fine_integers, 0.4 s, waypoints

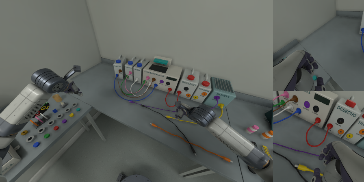R 473 -263 52, 12 27 -96, 91 -42 -1, 13, tips 17 28 106, 17 66 108, 6 44 74, -10 40 66, -22 39 60. L 530 340 196, 20 -21 -96, -74 -67 0, 13, tips 17 -27 106, 17 -67 107, 7 -43 74, -10 -40 66, -21 -39 59. Base. Head 0 43. Camera 133 0 581, 73 0 -68, 0 -100 0
47302,-26306,5210,-24899,-15881,-3693,1253,1701,2751,10632,1728,6640,10786,648,4368,7424,-1009,4023,6586,-2166,3883,5974,53034,33969,19588,27395,-12155,4071,1284,1748,-2714,10600,1732,-6672,10730,651,-4323,7383,-955,-4022,6587,-2131,-3914,5943,0,0,0,-2,7496

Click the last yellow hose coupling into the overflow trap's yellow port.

47307,-26307,4410,-24930,-15871,-3722,1258,1662,2739,10569,1734,6643,10697,646,4376,7442,-1015,4028,6580,-2141,3878,5979,53034,33966,19589,27397,-12156,4070,1288,1707,-2702,10606,1710,-6653,10728,651,-4378,7337,-956,-4021,6596,-2117,-3915,5881,-14,-20,-1,2,7496
